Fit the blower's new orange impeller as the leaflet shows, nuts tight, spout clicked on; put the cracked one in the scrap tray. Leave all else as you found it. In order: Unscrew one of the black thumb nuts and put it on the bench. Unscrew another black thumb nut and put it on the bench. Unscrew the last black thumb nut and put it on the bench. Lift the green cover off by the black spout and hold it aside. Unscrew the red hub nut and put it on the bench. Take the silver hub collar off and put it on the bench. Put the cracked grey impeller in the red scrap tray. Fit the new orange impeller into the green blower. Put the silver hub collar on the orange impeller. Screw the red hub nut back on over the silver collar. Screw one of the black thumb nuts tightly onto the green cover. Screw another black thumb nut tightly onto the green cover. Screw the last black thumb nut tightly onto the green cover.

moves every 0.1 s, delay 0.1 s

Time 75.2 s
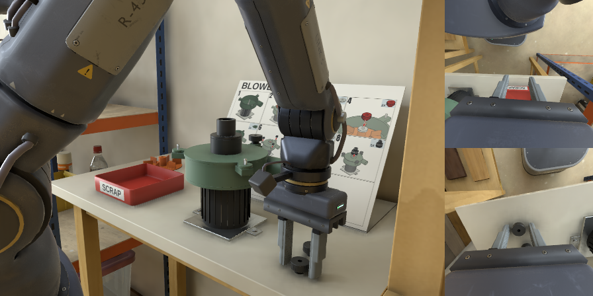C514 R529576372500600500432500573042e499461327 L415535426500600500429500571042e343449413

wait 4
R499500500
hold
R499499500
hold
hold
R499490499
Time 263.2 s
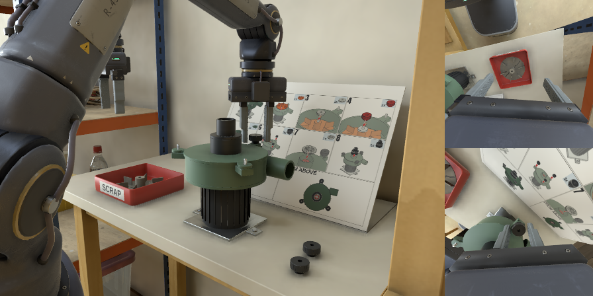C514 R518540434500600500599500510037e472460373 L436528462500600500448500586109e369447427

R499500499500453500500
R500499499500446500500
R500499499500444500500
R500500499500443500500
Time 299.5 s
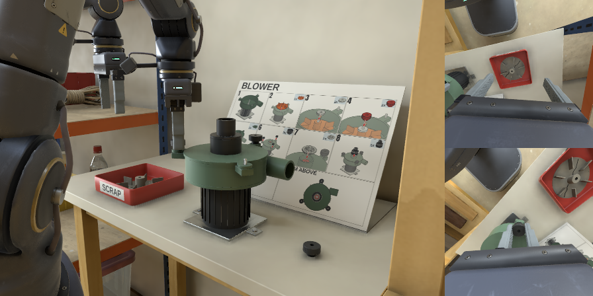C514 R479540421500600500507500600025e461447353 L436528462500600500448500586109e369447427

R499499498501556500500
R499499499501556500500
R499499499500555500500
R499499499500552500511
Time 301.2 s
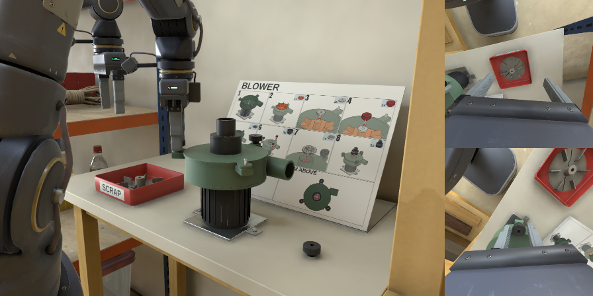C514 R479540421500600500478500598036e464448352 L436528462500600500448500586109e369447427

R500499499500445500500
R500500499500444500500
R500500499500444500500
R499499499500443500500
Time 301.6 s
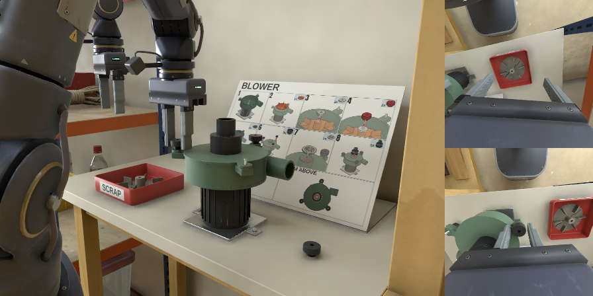C514 R479540421500600500413500549036e470449350 L436528462500600500448500586109e369447427

R499499499500443500500e508502499
R500499499500443500500
R500500499500444500500
R500500499500443500500
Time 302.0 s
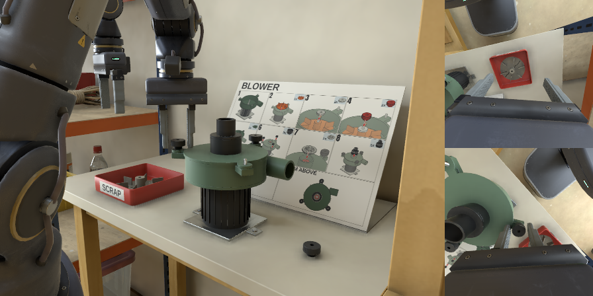C514 R479540421500600500406500466036e474450349 L436528462500600500448500586109e369447427

R499500499500443500500
R499499499500444500500
R500499499500443500500
R500500499501444500500
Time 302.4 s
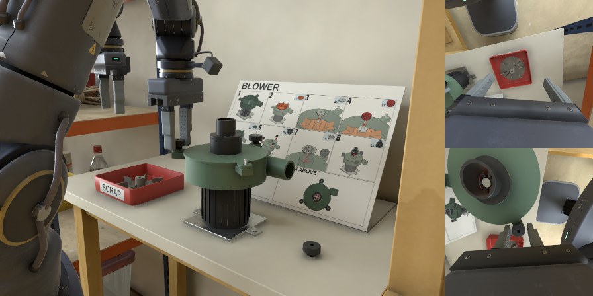C514 R479540421500600500464500407036e479452349 L436528462500600500448500586109e369447427

R500500499501443500500
R499499499500449500464
R499499499500468499500
hold
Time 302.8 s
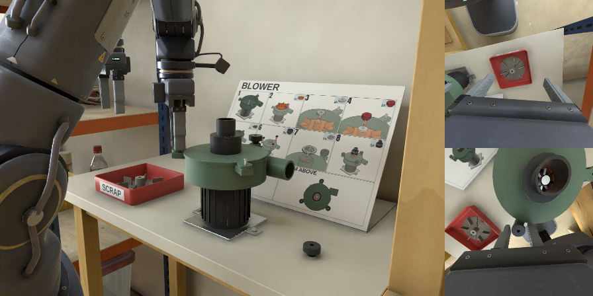C514 R479540421500600500534500406036e484454348 L436528462500600500448500586109e369447427

R500499499
hold
R500499499500500500500
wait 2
R500499499500521500500
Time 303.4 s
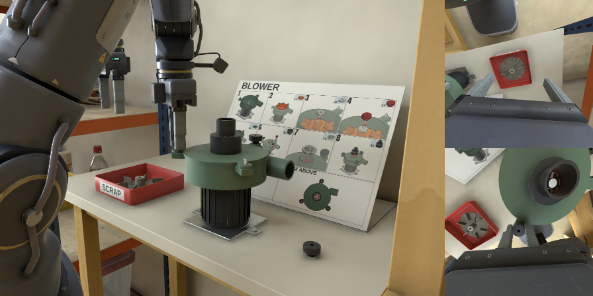C514 R479540421500600500535500406025e484454348 L436528462500600500448500586109e369447427

R500499499500543500500
R500499499500550501500
R500499498500550500500
R500499498500551500500
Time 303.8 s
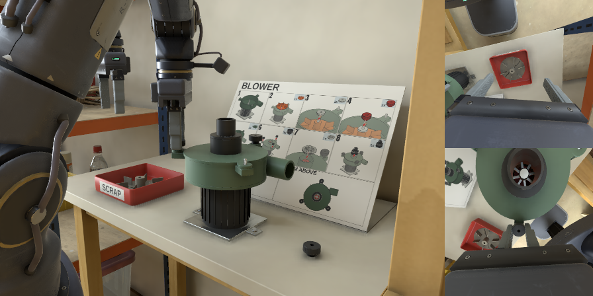C514 R479540421500600500476500403025e480452348 L436528462500600500448500586109e369447427

R500499498500551500500
R500499498500550500500
R500499498500551500500
R500499498500551500500
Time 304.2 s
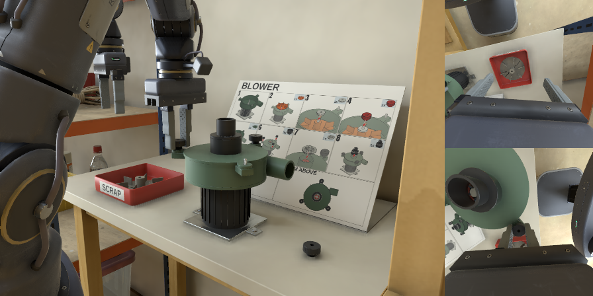C514 R479540421500600500415500447025e475450349 L436528463500600500448500586109e369447427

R500499498500551500500
R500499498500551500500
R500499498500550500500
R500499498500550500500
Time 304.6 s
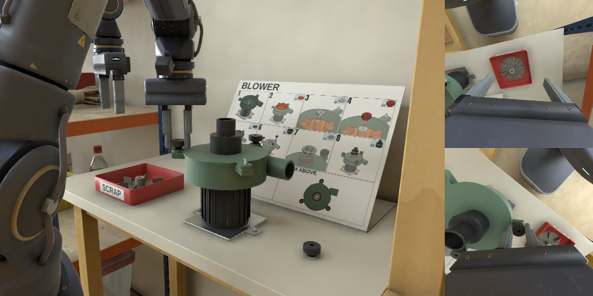C514 R479540421500600500402500520025e471449350 L436528463500600500448500586109e369447427

R500499498500551500500
R499499498500550500500
R499499498500551500500
R499499498501551500500e485497503
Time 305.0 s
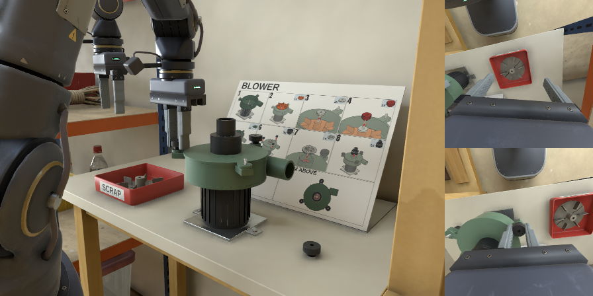C514 R479540421500600500444500583025e466448352 L436528462500600500448500586109e369447427

R499499498501548500500
R499499498500539500500
R499499498500525500500
R499499498500516500500
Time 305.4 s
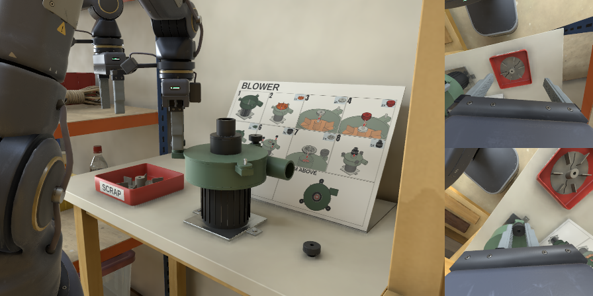C514 R479540421500600500504500600025e461447353 L436528462500600500448500586109e369447427

R499499498500510500500
hold
R499499498500502500500
hold
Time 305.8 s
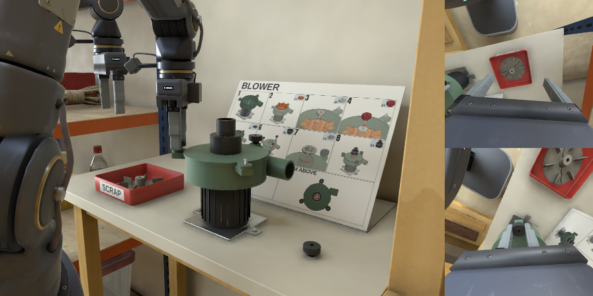C514 R479540421500600500515500599025e461447353 L436528463500600500448500586109e369447427

hold
R500499499500500500500
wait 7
R500499499500500500517
hold
hold
hold
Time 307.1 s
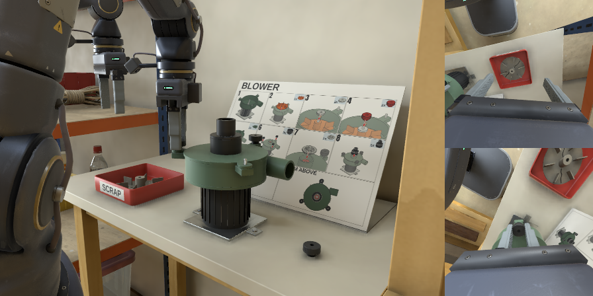C514 R479540421500600500515500599025e461447353 L436528462500600500448500586109e369447427

hold
hold
R499498499
R499490498500501500500
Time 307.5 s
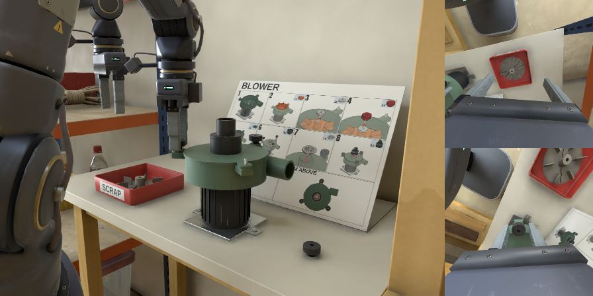C514 R479540421500600500515500599042e461447353 L436528462500600500448500586109e369447427

R500479497500499500500
R505466495501490500500
R513460491501482500500
R526466484500479500500
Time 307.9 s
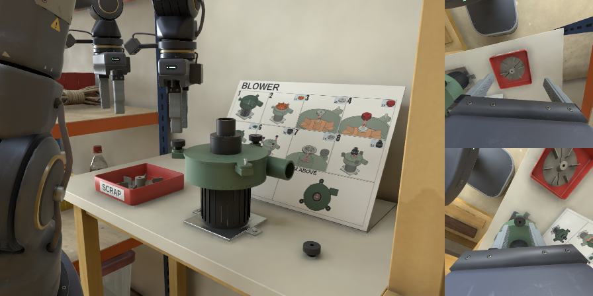C514 R481527419500600501502499600042e462446346 L436528462500600500448500586109e369447427

R536476478499478500500
R541487474499478500500
R542496473500478500500
R544500472500478499500
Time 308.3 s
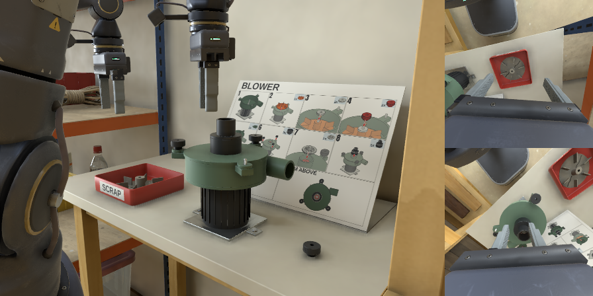C514 R498521409499600500469500595042e468446338 L436528462500600500448500586109e369447427

R544501472500478499500
R545502472500477500500
R544503473500477500500
R542507474500478499500
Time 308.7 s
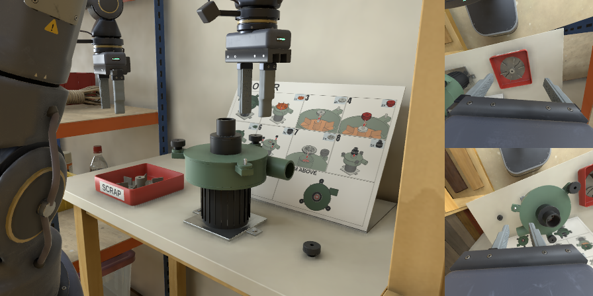C514 R518522396499600500439499579042e474447334 L436528462500600500448500586109e369447427

R540514475500478499500
R536525477500477499500
R529534482500478500500
R519542487500478500500
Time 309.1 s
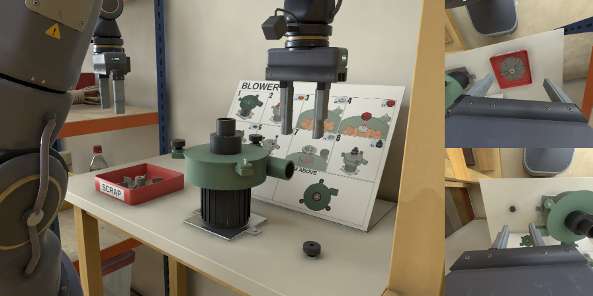C514 R534532386499600500416499554042e480450334 L436528462500600500448500586109e369447427

R510548493500477499500
R504551497500477499500
R500550499500478499500
R499547499500479499500
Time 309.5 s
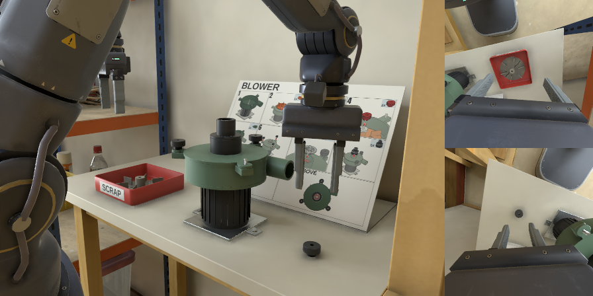C514 R537554385500600500403500523042e488454339 L436528462500600500448500586109e369447427

R499542499500482500500
R499533500500489500500
R499520500
R499508499
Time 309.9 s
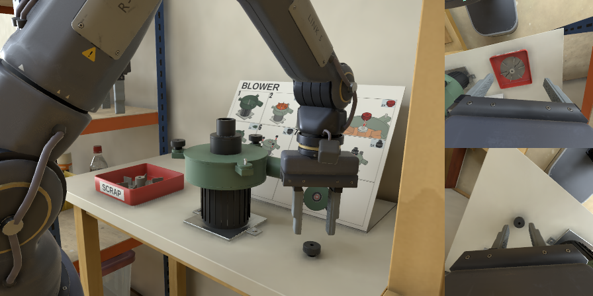C514 R537569385500600500400500505042e494459344 L436528462500600500448500586109e369447427

R499502499
hold
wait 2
R500500500
R500507500
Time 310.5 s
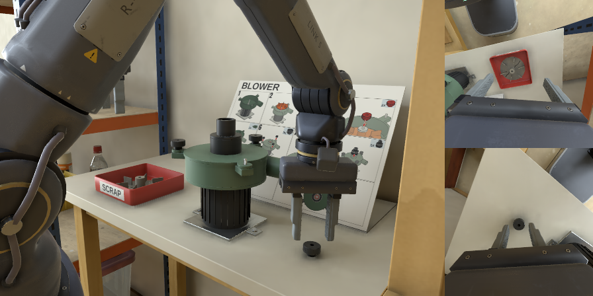C514 R537570384500600500400500506042e494459344 L436528462500600500448500586109e369447427

R499514500
R499515499
R499511499500500500460
R499506499500500500460
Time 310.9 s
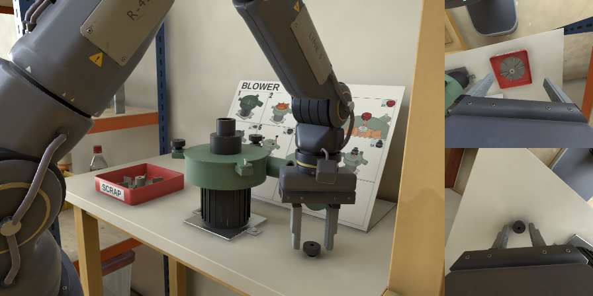C514 R537575385500600500400500506042e496462346 L436528462500600500448500586109e369447427

R499502500501500500460
hold
R500499499500500500472
hold
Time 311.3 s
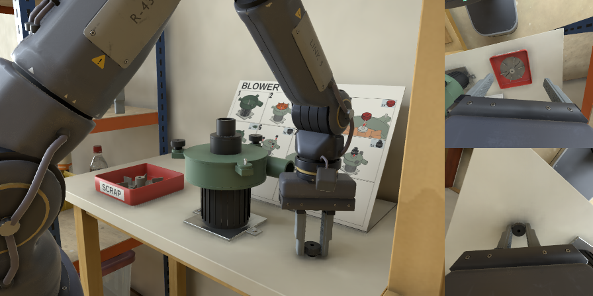C514 R537576385500600500400500506027e497462346 L436528462500600500448500586109e369447427

hold
hold
hold
R499499500
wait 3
R499489499500497500500
R499478499500491500500e491491493
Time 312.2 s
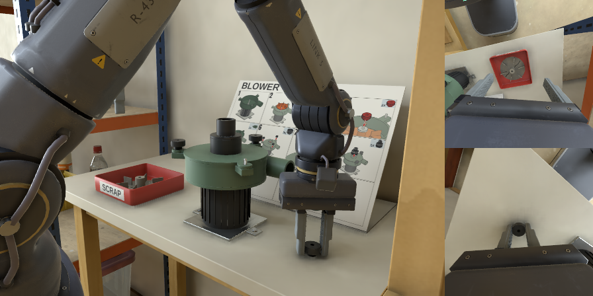C514 R537576385500600500400500505027e496461346 L436528462500600500448500586109e369447427

R499468500500475499500
R497461501500458500500
R494458501500450500500
R491460501500450500500
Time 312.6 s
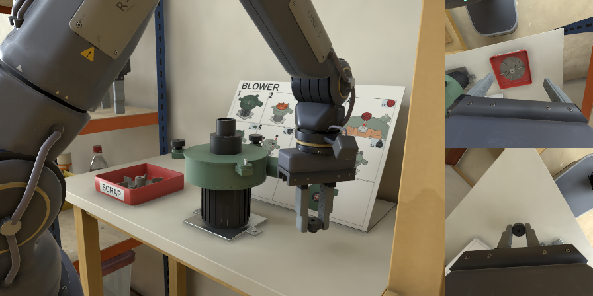C514 R536561385500600500409500459027e491456337 L436528462500600500448500586109e369447427

R487460503500449500500
R482461505500448500500
R476465507500448500500
R472469508500449500500
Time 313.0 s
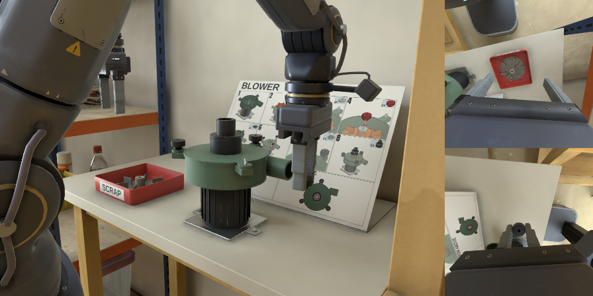C514 R529544387500600500464501407027e486452329 L436528462500600500448500586109e369447427

R469473509500449500500
R467478510500450500500
R465487510500450500500
R469498509500455500500
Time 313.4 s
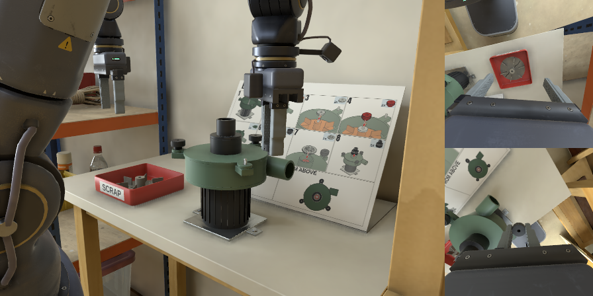C514 R516533392500600501539500408027e482450324 L436528462500600500448500586109e369447427

R481507505500471500500
R493511502500487500500
R499508500
hold
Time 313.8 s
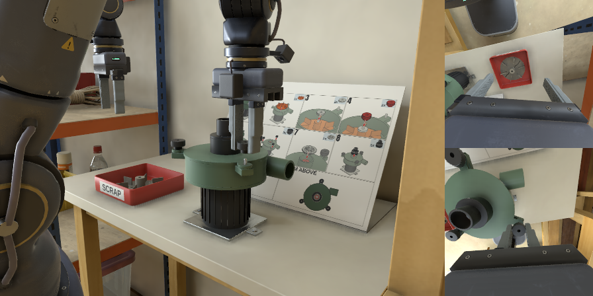C514 R509536394500600500570500428027e482450325 L436528462500600500448500586109e369447427

R499500499500500500500
hold
hold
R499500499
R499502499
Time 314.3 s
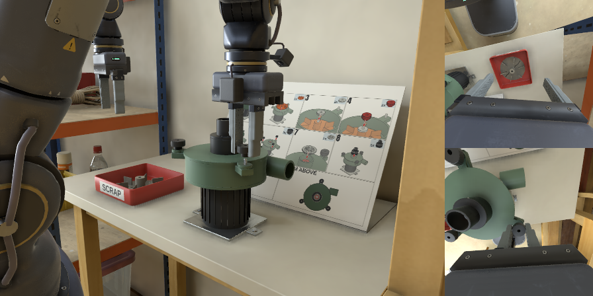C514 R509537394500600500570500429027e482450325 L436528462500600500448500586109e369447427

R499503499
R500504500
R500504500
R500504499500504500500
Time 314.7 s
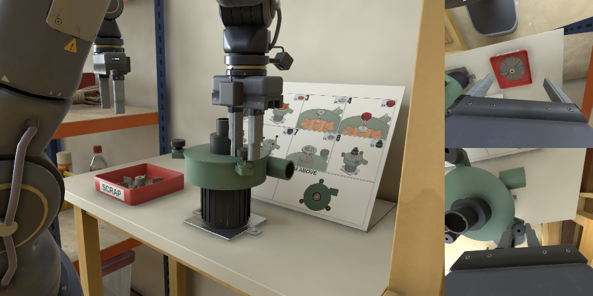C514 R509539394500600500570500428027e483451326 L436528462500600500448500586109e369447427

R499502499500523500500
R500500499500544500500
R500500499500555500500
R500500499500557500500
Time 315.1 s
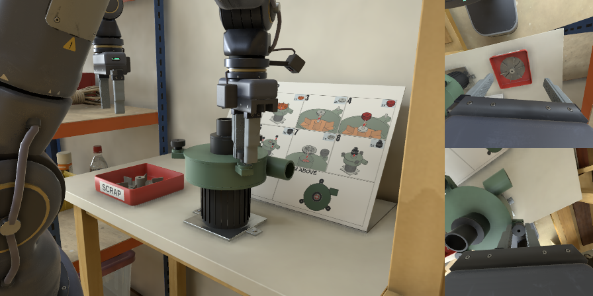C514 R509539394500600500521500402027e482450327 L436528462500600500448500586109e369447427

R500500499500555500500
R500500499500556500500
R500500499500556500500
R500500499500555500500
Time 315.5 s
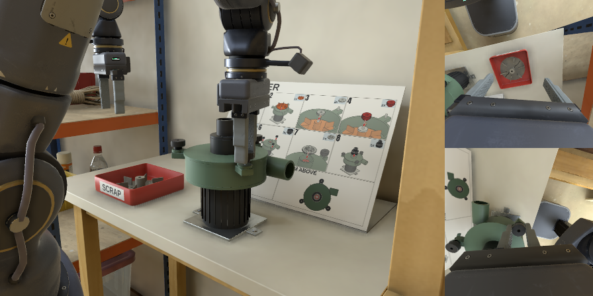C514 R509539394500600500441500419027e480449328 L436528462500600500448500586109e369447427

R500500499500556500500
R500500499500556500500
R500500499500555500500
R499500498500556500500
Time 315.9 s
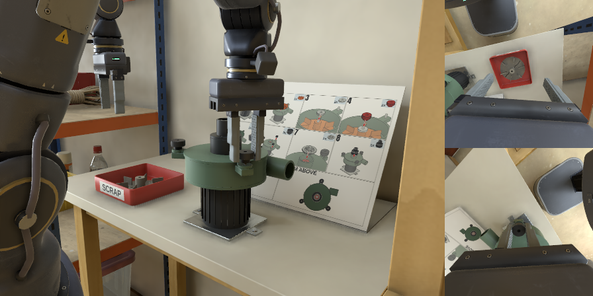C514 R509539394500600500401500490027e478448330 L436528462500600500448500586109e369447427

R499500498500556500500
R499500498500556500500
R499500498500556500500
R499500498500555500500e492497506
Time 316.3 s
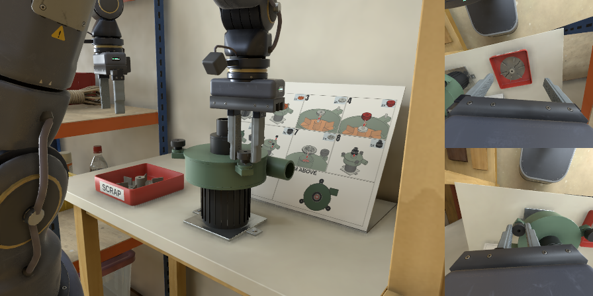C514 R509539394500600500427500569027e476448331 L436528462500600500448500586109e369447427

R499500499500555500500
R499500499500555500500
R499500499500555500500
R499500499500555500500
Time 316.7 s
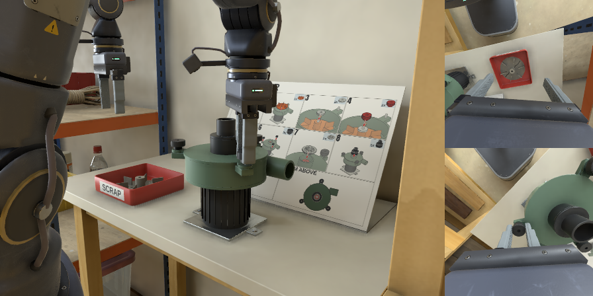C514 R509539394500600500502500600027e473447333 L436528462500600500448500586109e369447427

R499500499500557500500
R499500499500556500500
R499500499500555500500
R499500499500556500500
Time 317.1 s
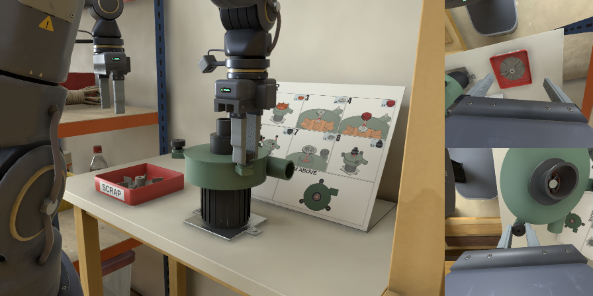C514 R509539394500600500577500564027e470446335 L436528462500600500448500586109e369447427

R499500499500555500500
R499500499500551500500
R499500499500533500500
R499500499500511500500
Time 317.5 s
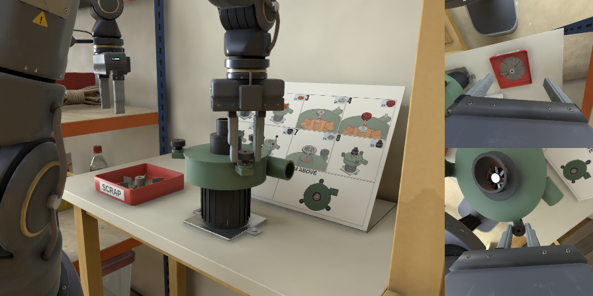C514 R509539394500600500600500500027e468445337 L436528462500600500448500586109e369447427

hold
hold
R499500499500500500510
R499500499500500500509
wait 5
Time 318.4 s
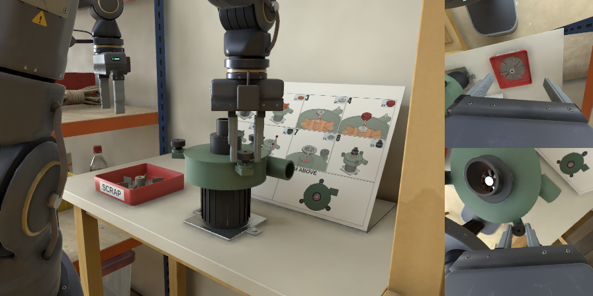C514 R509540394500600500600500499034e468445337 L436528462500600500448500586109e369447427

hold
R500500500500496500500
R500499500500476500500
R500499499500456500500
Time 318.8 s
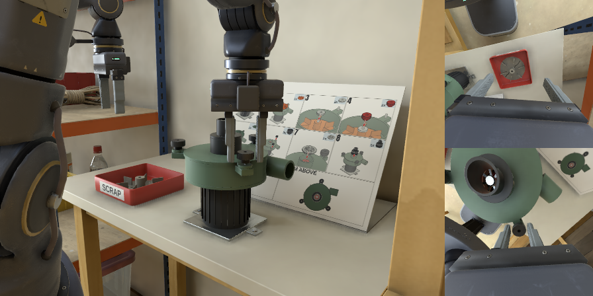C514 R509540394500600500600500506036e468445337 L436528462500600500448500586109e369447427

R500499499500447500500
R499499499500445500500
R499499500500445500500
R499499499500444500500
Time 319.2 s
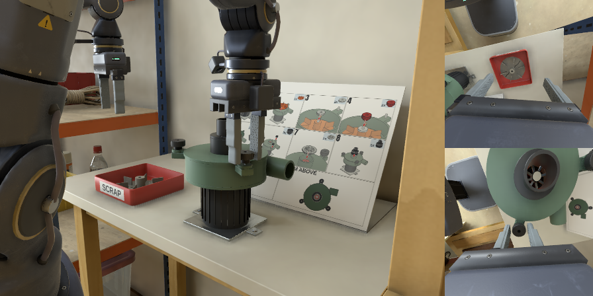C514 R509540394500600500566500576036e472446334 L436528462500600500448500586109e369447427

R500499499500443500500
R500500499500445500500
R499500500500445500500
R499499499500444500500
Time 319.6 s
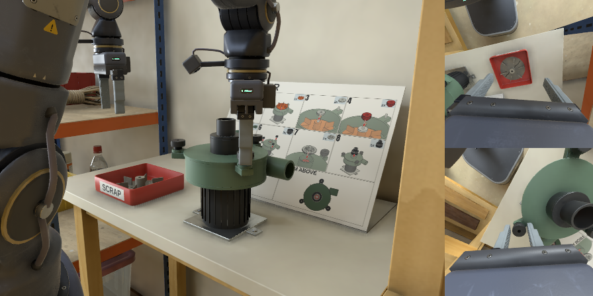C514 R509540394500600500487500599036e474447332 L436528462500600500448500586109e369447427

R499499499500444500500
R500499499500444500500
R500499499500444500500
R499499499500443500500
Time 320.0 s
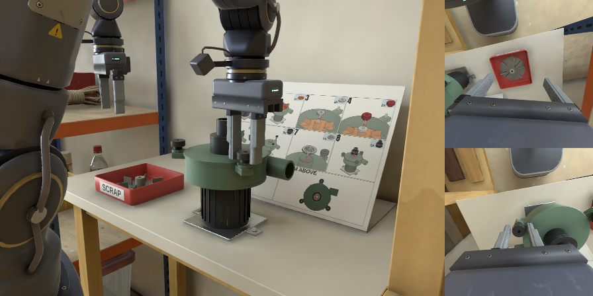C514 R509539394500600500417500555036e477448330 L436528462500600500448500586109e369447427

R499500499500444500500
R499500500500444500500
R499499500500444500500
R500499499500445500500
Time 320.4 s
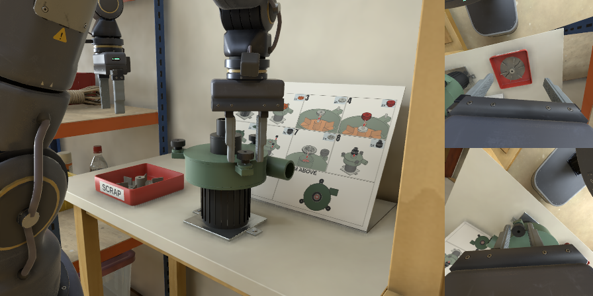C514 R509540394500600500403500474036e479449329 L436528462500600500448500586109e369447427

R500499499500444500500
R499499500500445500500
R499499500500444499500
R500500499500444499500
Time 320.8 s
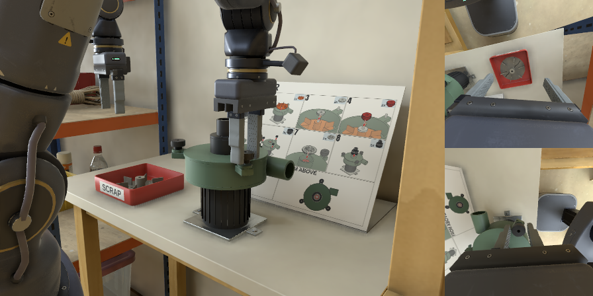C514 R509539394500600500455500411036e481450328 L436528462500600500448500586109e369447427

R499500499500444500500
R499499499500444500500
R500499499500445500500
R500499499500448500464
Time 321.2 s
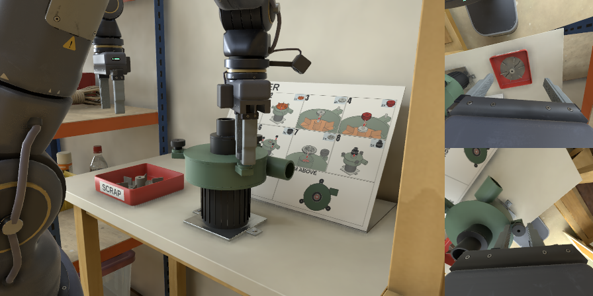C514 R509539394500600500537500407036e483450326 L436528462500600500448500586109e369447427

R499499500500467500500
hold
R499500499
hold
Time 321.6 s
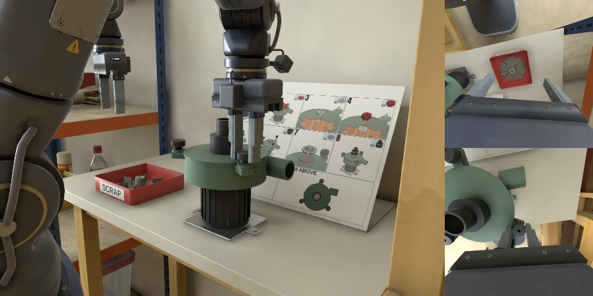C514 R509539394500600500570500429027e484451326 L436528462500600500448500586109e369447427

hold
R499500499500523500500
R499500499501547500500
R499500499501556500500
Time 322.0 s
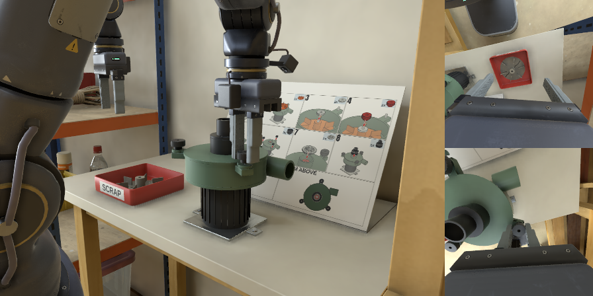C514 R509539394500600500542500409027e483450326 L436528462500600500448500586109e369447427

R499500499500556500500
R499500499500555500500
R499500499501556500500
R499500499501555500500e493497505
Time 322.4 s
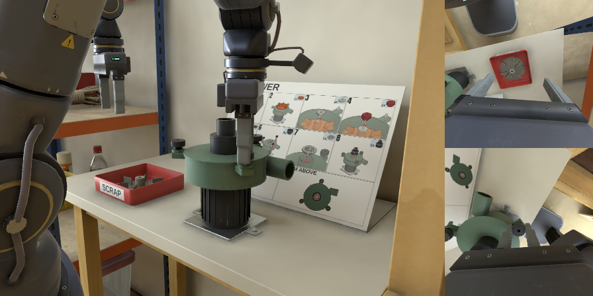C514 R509539394500600500459500409027e481450328 L436528462500600500448500586109e369447427

R499500499501555500500
R499500499501556500500
R499500499501555500500
R499500499500556500500
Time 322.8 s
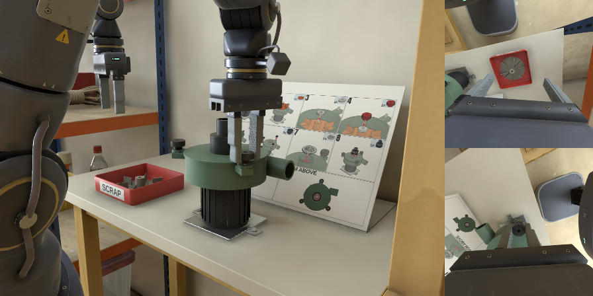C514 R509539394500600500405500470027e478448329 L436528462500600500448500586109e369447427

R499500499500555500500
R499500499500555500500
R499500499500555500500
R499500499500555500500
